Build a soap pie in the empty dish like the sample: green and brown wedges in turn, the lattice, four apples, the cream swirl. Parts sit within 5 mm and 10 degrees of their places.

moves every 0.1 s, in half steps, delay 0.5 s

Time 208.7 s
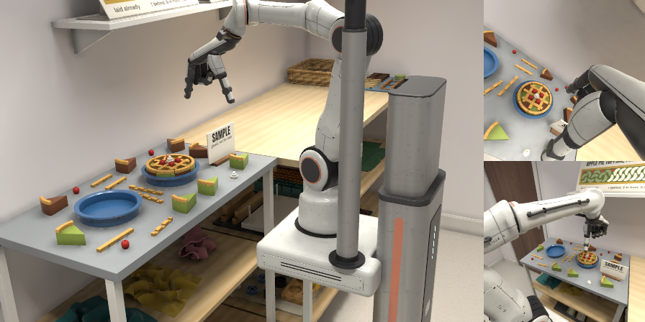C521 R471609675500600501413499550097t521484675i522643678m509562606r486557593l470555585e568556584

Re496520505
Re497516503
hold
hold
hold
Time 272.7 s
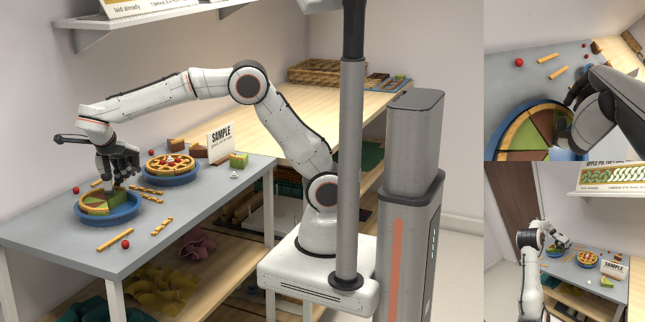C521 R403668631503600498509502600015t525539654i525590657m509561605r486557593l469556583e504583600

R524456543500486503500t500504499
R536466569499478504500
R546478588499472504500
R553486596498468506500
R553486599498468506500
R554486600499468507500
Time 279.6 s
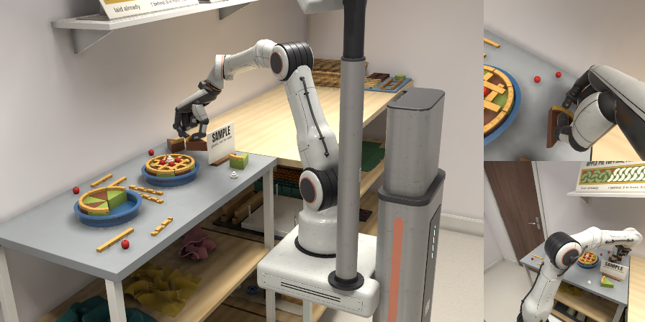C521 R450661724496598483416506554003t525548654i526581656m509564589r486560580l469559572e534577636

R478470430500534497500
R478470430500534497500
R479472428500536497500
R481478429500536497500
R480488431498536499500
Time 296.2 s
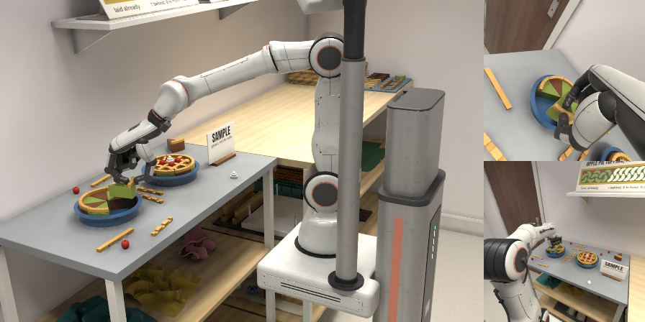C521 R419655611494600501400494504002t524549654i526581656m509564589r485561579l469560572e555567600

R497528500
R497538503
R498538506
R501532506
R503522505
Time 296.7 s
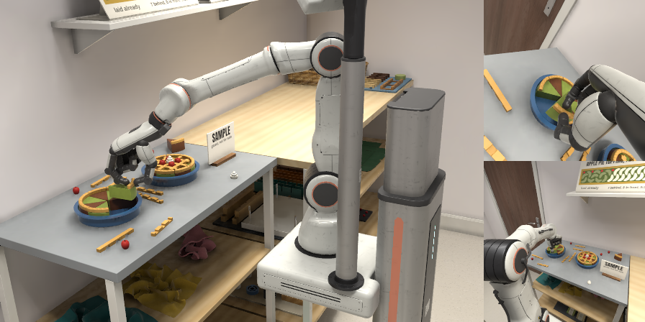C521 R419656611493600501401493509002t524549654i526581656m509564589r485561579l469560572e556567600

R505514504
hold
hold
R502498501
hold
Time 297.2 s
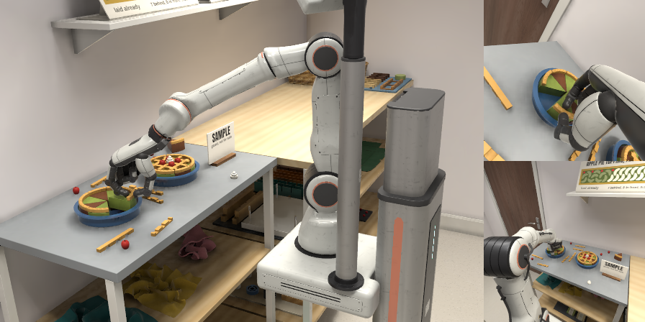C521 R418666611493600502401492512002t524549654i526581656m509564589r485561579l469560572e552567601

Rt502506498i501495498
Rt500502499i500498499
Rt500499500i500501500
Rt500499500
Rt500498500i500502500
Rt500498500
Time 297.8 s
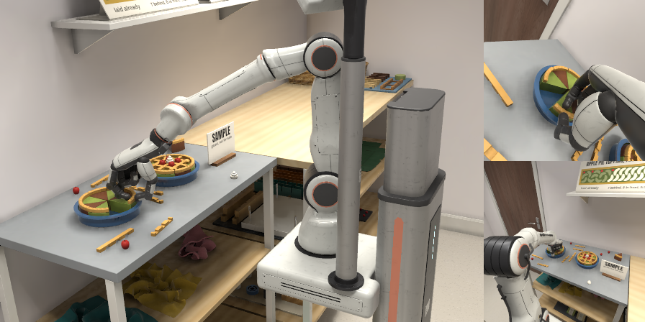C521 R419668612492600502401492512002t524549654i526581656m509564589r485561579l469560572e552567601

Rt500495500i499506499m500499502r500499502l500499502
Ri499506500m500499508r500500505
Rt500498500m500499508r500499506l501497507
Rm499500509r500499504l502496506
Rm499500508r501496506l501498507
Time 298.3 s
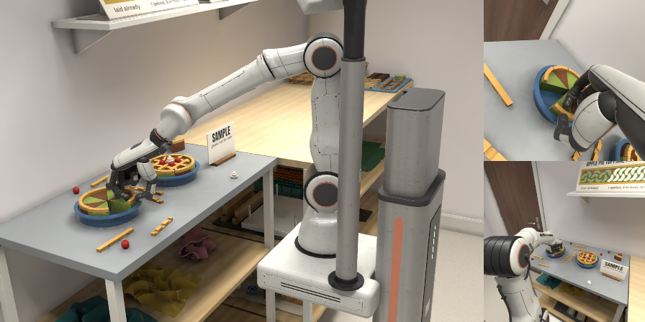C521 R419668612492600502401492512005t524547655i526583656m509564589r485561579l469560572e552567601

Rm500500503r500497505l501499505
Rm500500503r500498505l500501504
Rm500500503r500500503l500500502
Rr500500503
R502496501l501500501
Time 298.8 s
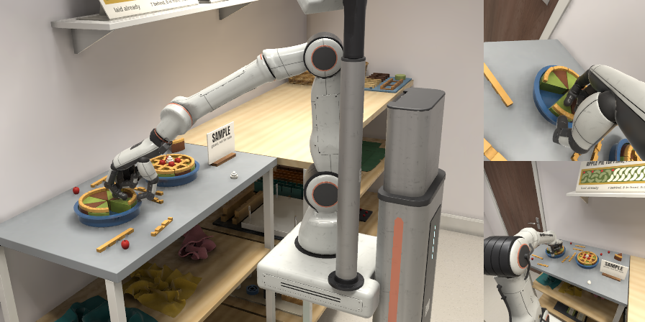C521 R419668612492600502401492512012t524543655i525589656m509562599r486560586l469556578e552567601

R502484501
R502470504
R503460521500504500500
R507458542500508500500
R509470570498510499500
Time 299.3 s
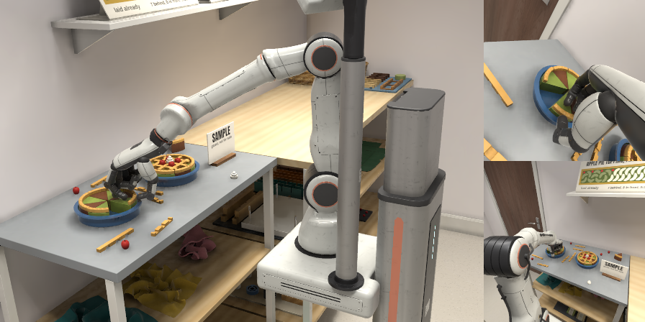C521 R419668612492600502401492512011t524543655i525590656m509562605r486557593l469555584e552567601

R513484594498514499500
R512490604500516500500
R514492608501516498500
R513492610501516498500
R513492610501516498500
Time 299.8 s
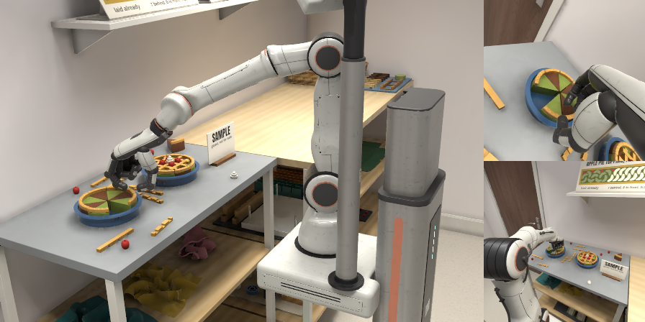C521 R419660616492600502401492515011t524543655i525590656m509562605r486557594l470556585e555567601

R514490608503516500500
R515490607503518500500
R515490607503518500500
R514492608503516500500
R514496611503516500500
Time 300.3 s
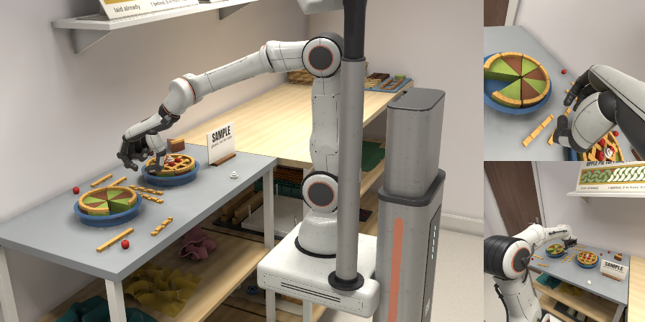C521 R422657644493600502404493528011t524543655i525590656m509562605r486557594l470556585e552567602

R514500608503518500500
R512504607500518500500
R514508605503516500500
R514512608503516500500
R512514607503518500500
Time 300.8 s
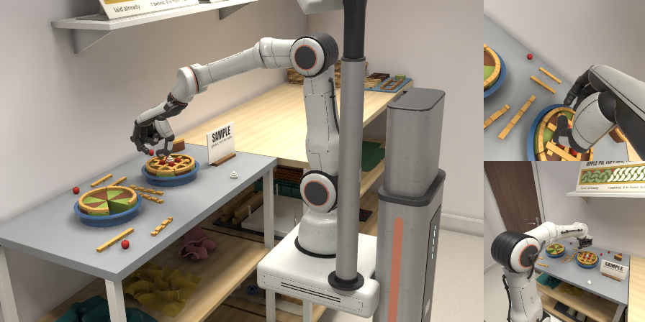C521 R426655673494600502410493542011t524543655i525590656m509562605r486557594l470556585e546568607

R514514605503518500500
R515512604503516500500
R513512602502516501500
R512512598504516501500
R510510584504514501500
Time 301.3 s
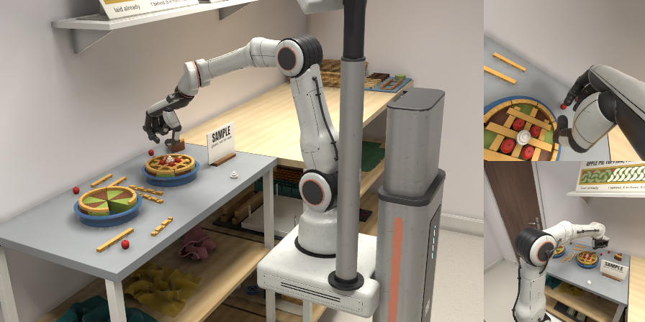C521 R430656702495600503417494556011t524543655i525590656m509562605r486557594l470556585e536571618

R509506570503512500500
R507504550503508500500
R504502532
R501500514503502503500
R500500503502502501500
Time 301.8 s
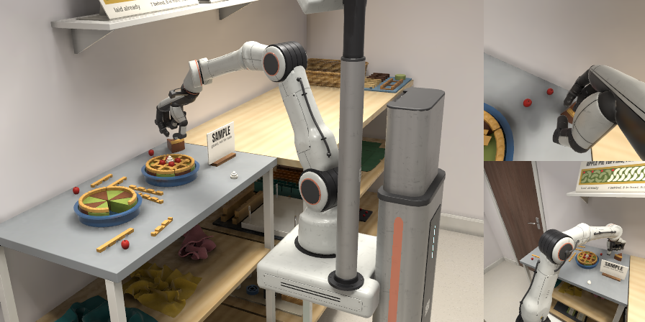C521 R433660731496600503427495568011t524543655i525590656m509562605r486557594l470556585e528577632

hold
hold
hold
hold
R500496497
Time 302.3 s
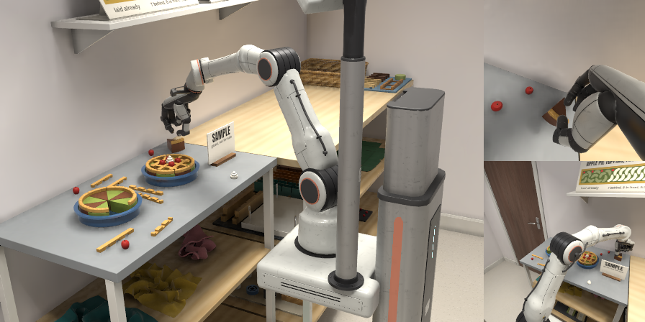C521 R435662744496600503431494572011t524543655i525590656m509562605r486557594l470556585e525582640

hold
hold
R503498497
hold
hold
R504508501
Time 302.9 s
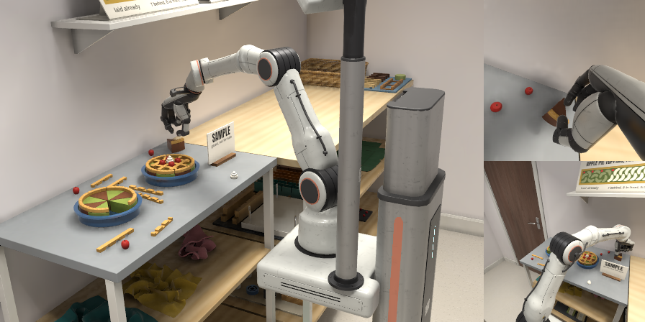C521 R435662744496600504432494573011t524543655i525590656m509562605r486557594l470556585e525582639

R507518504
R509524502
R506524499
R503522500
R503520500
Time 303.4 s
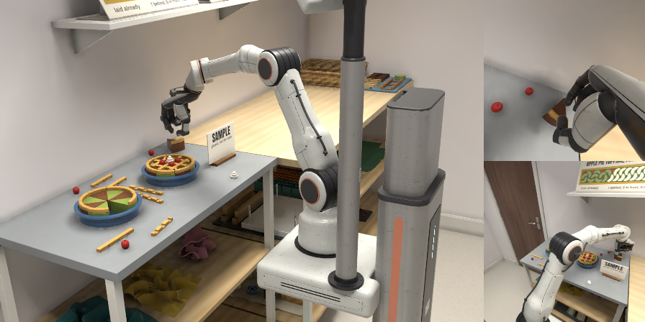C521 R435662743495600504431494573011t524543655i525590656m509562605r486557594l470556585e525581639

R503514500
R501508498
R501504498
hold
hold
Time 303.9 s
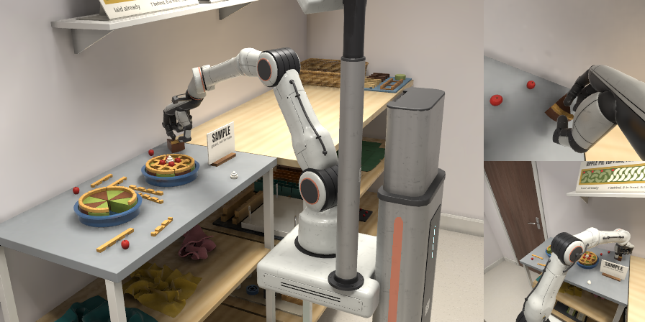C521 R436668744496600504431494573011t524543655i525590656m509562605r486557594l470556585e525582640

Rt500503500i500498501
Rt500505500i500496501
Ri500495500
Rt501503500i501495500
Rt501502500i501495500
Rt500502500i500495500
Rt500503500i499500500
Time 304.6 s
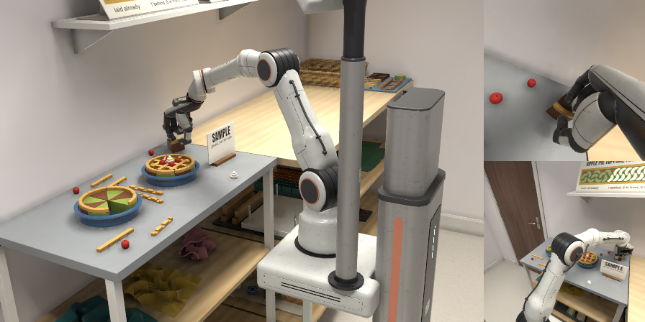C521 R436670744495600504432494573010t524544655i525589656m509562605r486557594l470556585e525583641

Rt500500499i500499499r500500499l500500499
Rt501503498i501496498m500500497r500501497l500500497
Rt501505497i501493497m500499495r500500496l501500496
Rr500500496l501501496
Rt500506498i501494498m500500495r500500496l501501496
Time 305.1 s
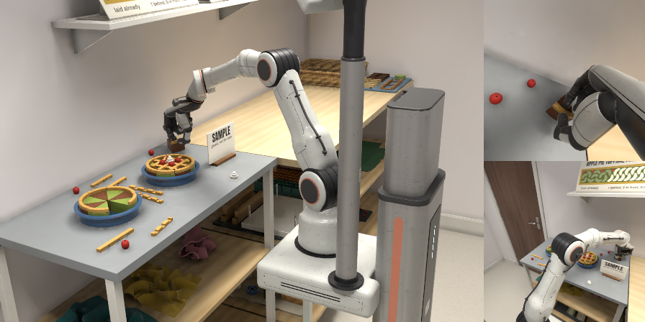C521 R436670744495600504432494573002t525549655i526583657m509562605r486557594l470556585e525583641

Rm500500495r500500496l501501497
Rm500500496r500501496l500501497
Rt501507498i501494498m500500496r500501496l500501497
R501498498m500500496r500501496l500501497
R500486497m500500496r499501496l500501497
R499472494m500501497l500501497
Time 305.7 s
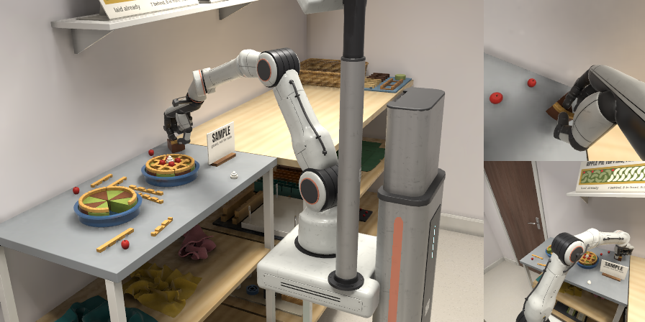C521 R436670744495600504432494573000t525550654i526582655m509561599r486557588l470557579e525583641

R498456477i501493497m500501497r499502498l500501498
R496450458501500498500
R491456430500500497500m500502498r500502499
R489466404
R486470392498502499500
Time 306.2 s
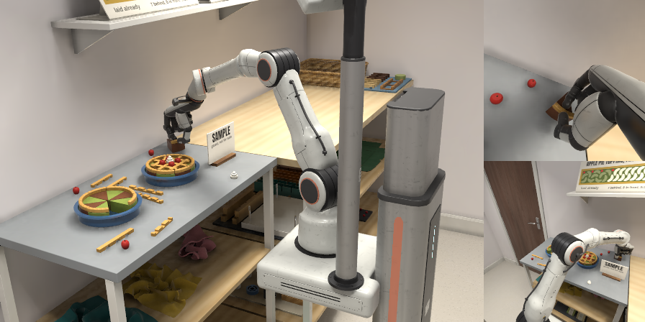C521 R436669744496600504431494573000t525550654i526582656m509561592r486558582l469559574e525582640

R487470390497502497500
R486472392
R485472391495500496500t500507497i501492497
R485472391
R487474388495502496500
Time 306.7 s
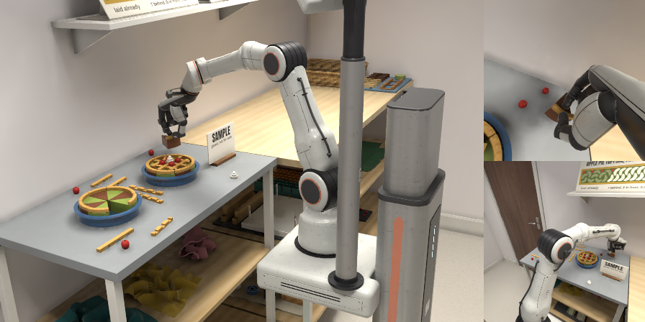C521 R434659727496600504432494573001t525550655i526582656m509564588r486561580l469559572e529576630

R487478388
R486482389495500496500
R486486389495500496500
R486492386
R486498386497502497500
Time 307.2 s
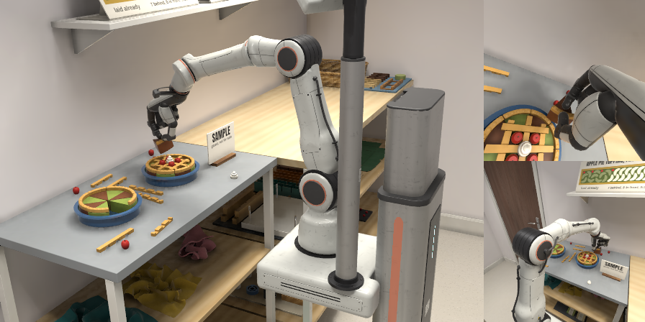C521 R429652697498600503433496574001t524551655i526581657m509564588r486561580l469559572e537570615

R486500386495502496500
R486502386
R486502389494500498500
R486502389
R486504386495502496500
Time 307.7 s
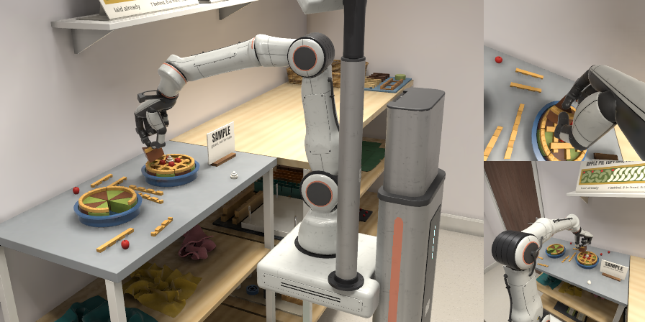C521 R425648667499600501434499575001t524551655i526581657m509564588r486561580l469559572e544568605

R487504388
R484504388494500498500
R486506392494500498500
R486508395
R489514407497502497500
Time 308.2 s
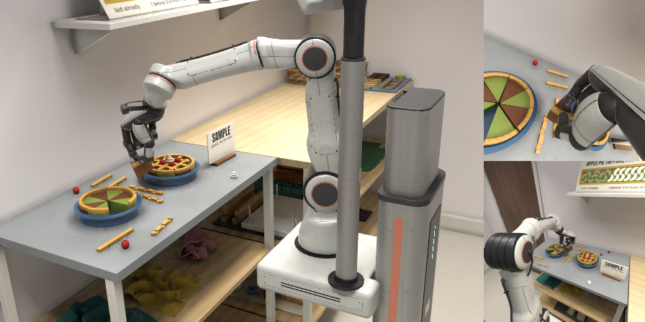C521 R421649637501600499435501576001t524551655i526581657m509564588r486561580l469559572e547568602

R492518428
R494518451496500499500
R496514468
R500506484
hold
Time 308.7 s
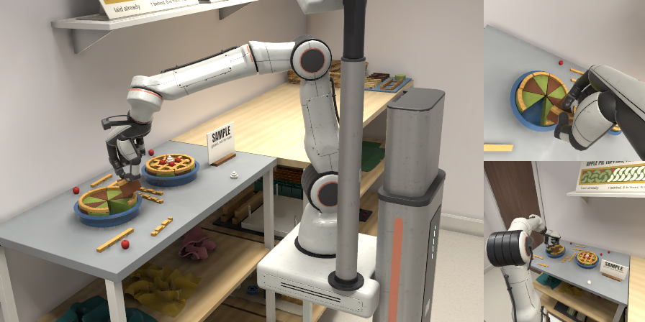C521 R417651607502600497437504577001t524551655i526581657m509564588r486561580l469559572e542568599

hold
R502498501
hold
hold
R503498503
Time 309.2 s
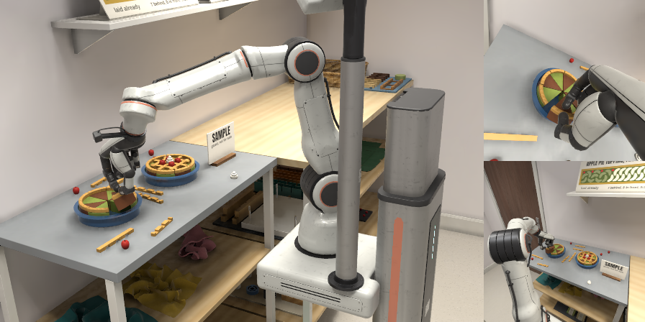C521 R415655597503600496437505578001t524551655i526581657m509564588r486561580l469559572e538569597

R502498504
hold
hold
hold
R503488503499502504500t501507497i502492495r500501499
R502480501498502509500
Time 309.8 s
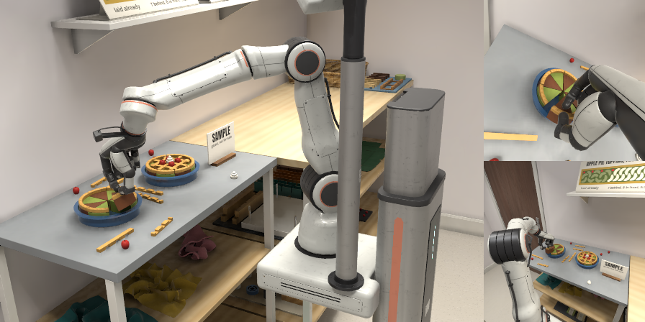C521 R415655597503600495437506577001t524551655i526581657m509564588r486561580l469559572e538569597

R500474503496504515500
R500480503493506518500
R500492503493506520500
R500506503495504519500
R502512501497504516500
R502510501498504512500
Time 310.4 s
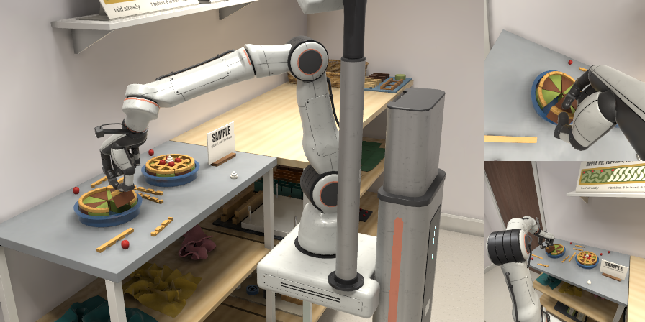C521 R415652597499600494438504578001t524550655i526581657m509564588r486561579l469559572e539569598

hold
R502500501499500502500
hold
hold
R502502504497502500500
